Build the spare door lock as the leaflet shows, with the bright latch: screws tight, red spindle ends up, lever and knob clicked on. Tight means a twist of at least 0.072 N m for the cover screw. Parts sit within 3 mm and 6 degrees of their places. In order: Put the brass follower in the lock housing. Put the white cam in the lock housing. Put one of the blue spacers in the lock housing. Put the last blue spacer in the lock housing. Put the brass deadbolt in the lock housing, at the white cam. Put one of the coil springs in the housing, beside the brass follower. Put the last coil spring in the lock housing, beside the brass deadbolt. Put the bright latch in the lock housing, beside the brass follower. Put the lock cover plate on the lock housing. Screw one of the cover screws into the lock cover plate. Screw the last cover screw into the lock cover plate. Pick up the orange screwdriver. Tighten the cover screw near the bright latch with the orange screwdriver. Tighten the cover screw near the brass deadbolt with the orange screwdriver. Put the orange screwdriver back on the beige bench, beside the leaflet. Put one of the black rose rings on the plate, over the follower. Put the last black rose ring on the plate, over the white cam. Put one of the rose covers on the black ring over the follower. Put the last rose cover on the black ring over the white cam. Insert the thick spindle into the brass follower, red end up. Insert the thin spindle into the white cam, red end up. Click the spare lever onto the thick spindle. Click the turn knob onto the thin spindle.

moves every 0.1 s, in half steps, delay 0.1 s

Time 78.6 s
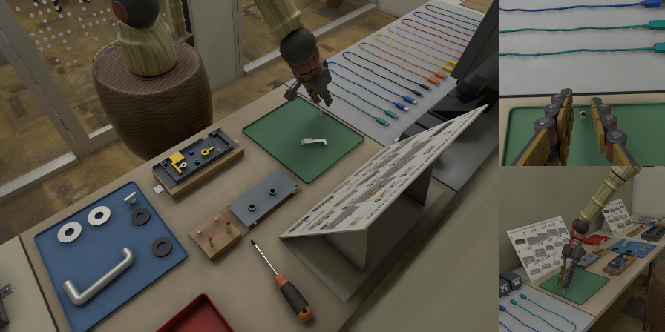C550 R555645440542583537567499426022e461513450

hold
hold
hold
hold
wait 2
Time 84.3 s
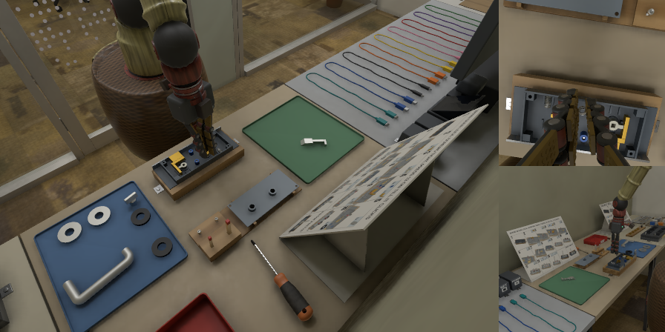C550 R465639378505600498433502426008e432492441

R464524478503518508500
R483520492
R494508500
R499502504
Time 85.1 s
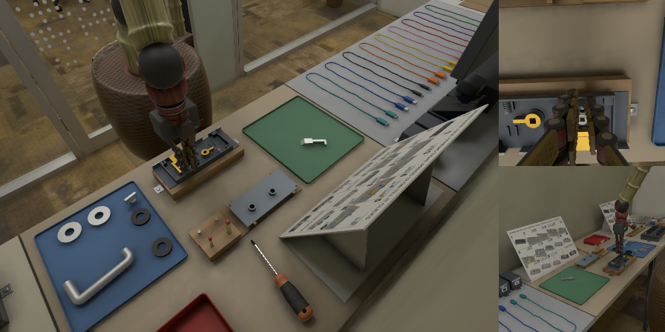C550 R458644374500600499425500433008e432495436

hold
hold
hold
R502498504
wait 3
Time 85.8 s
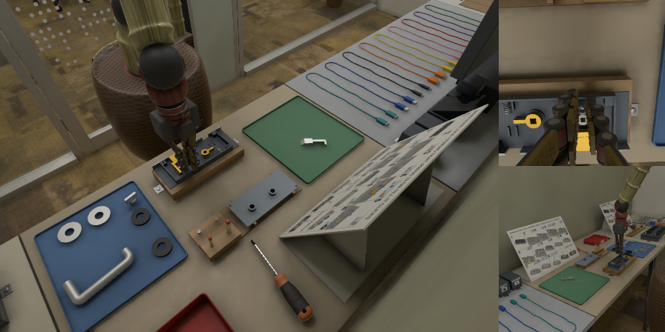C550 R459644374500600500425500433008e432495436

R500502503
R500508503
R499510501
R499506501
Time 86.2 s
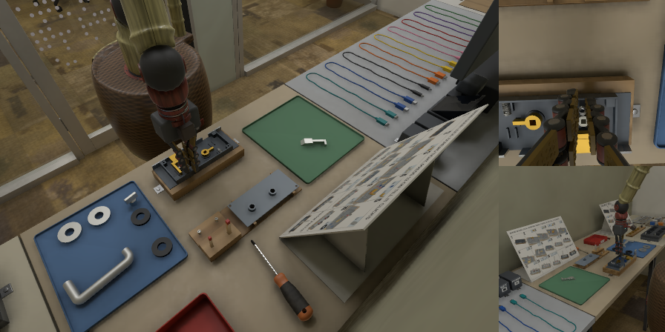C550 R459646374500600500425500433008e433496435

hold
R499500504
hold
hold
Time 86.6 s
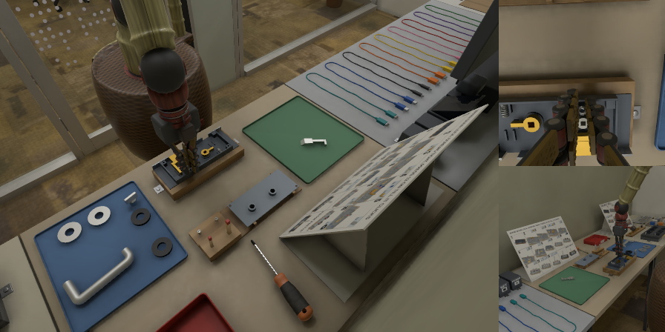C550 R459647374500600499425500433008e433496435

R500498503500500500510
R500498503500500500509
hold
hold
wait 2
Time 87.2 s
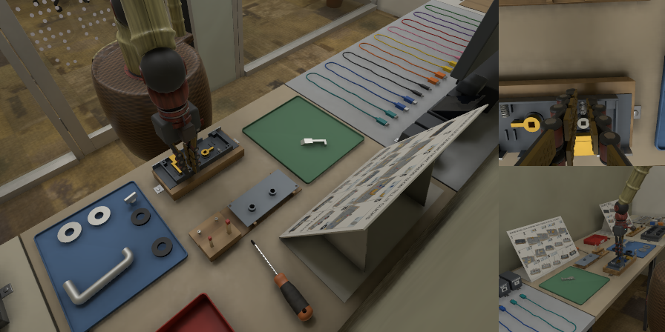C550 R459646374500600499425500433017e433496435

hold
hold
R500472503
R509446505500498500509
R548446519501486501500
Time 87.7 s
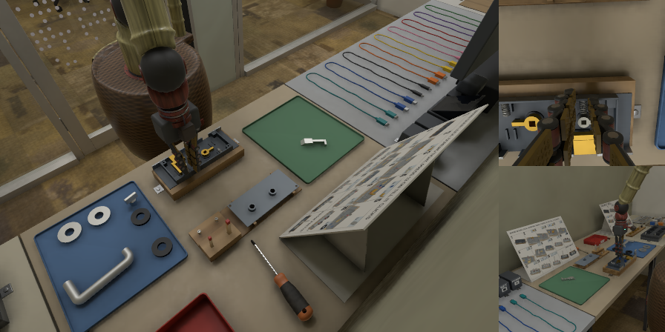C550 R459643374500600499425500433017e432493438

R591470537504474504500
R619492544507468507500
R625502547507466507500
R622504547506466505500
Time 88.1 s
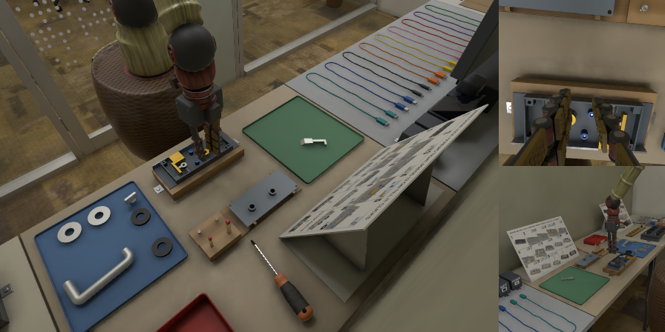C550 R478638381496600502439499421026e442494440

R621504548506466505500
R621506548506466505500
R622506547503466506500
R622506547503466506500
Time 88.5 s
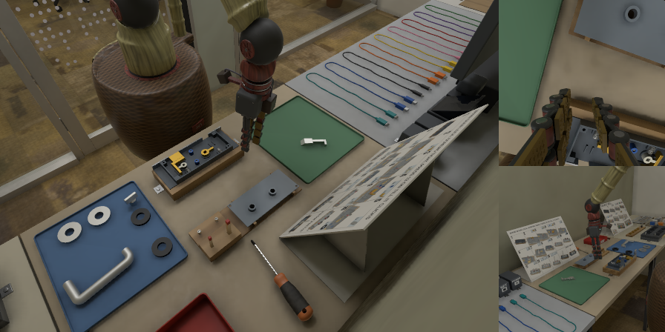C550 R504640391489599504460499408026e458499440

R622506547505466507500
R621506546505466507500
R619508544503466506500
R611512542502468504500
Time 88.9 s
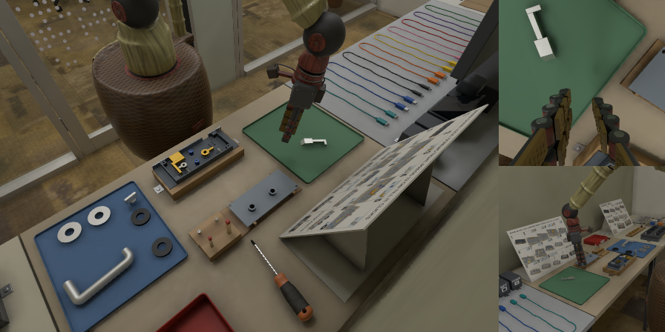C550 R530641401482598502484499401026e475507441

R596518537502472504500
R566526525501480501500
R536530514500490500500
R510520504
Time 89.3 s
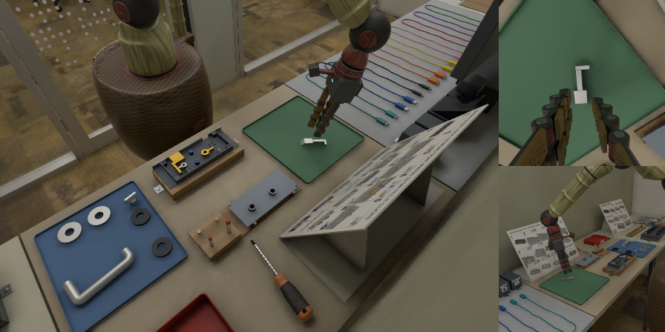C550 R549646409477597499502500400026e487516443

R501504499500498497500
hold
hold
hold
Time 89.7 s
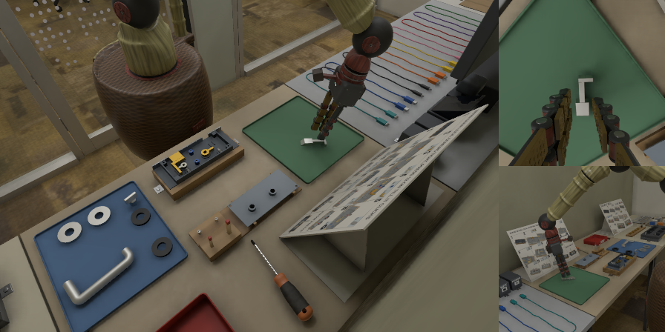C550 R550648409478598499503499400026e488516443

hold
hold
R496498499
hold
hold
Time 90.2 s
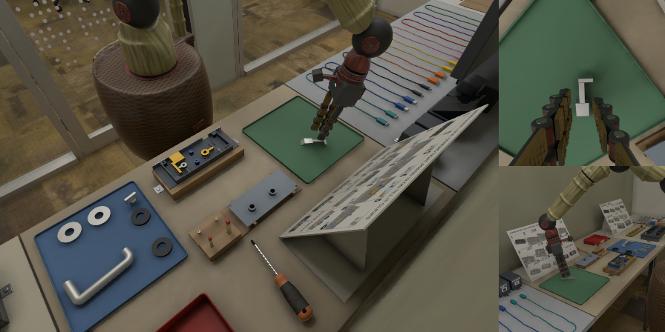C550 R549648408478598499503499400026e488516443

hold
R499510499
R497524497
R496530499
R497522500
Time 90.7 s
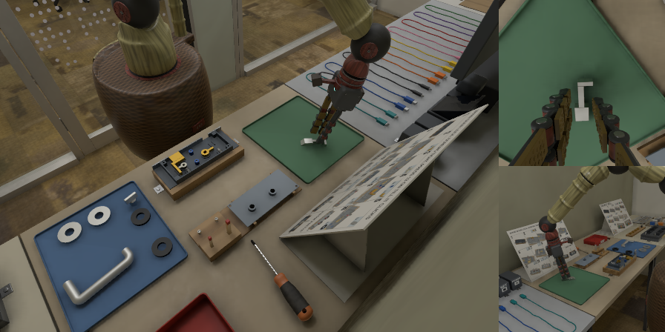C550 R549653408478598499503499400026e490519442

R497510500
hold
R497496500
R497496500500500500474
hold
